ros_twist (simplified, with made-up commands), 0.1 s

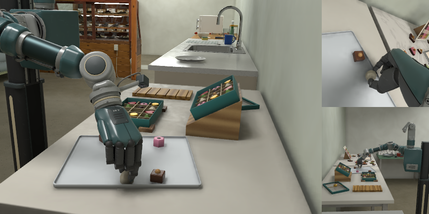R 668 -414 28, 0 0 -100, 86 -50 0, 11, tips 15 28 124, 15 65 126, 6 44 74, -10 40 66, -21 39 60. Base. Camera 992 -927 352, -42 86 -29, 90 44 3

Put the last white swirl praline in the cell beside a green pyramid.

twist: {linear: {x: 0.000, y: 0.000, z: 0.000}, angular: {x: 0.00, y: 0.00, z: 0.00}}
gripper: {position: 0.000}
thumb: {thumb_x: 0.000, thumb_y: 0.011, thumb_z: -0.004}
index: {index_x: 0.005, index_y: -0.017, index_z: -0.006}
middle: {middle_x: -0.002, middle_y: 0.000, middle_z: -0.020}
ring: {ring_x: 0.001, ring_y: -0.004, ring_z: -0.016}
little: {little_x: -0.006, little_y: 0.002, little_z: -0.014}
cmd_vel: {linear: {x: 0.000, y: 0.000}, angular: {z: 0.00}}
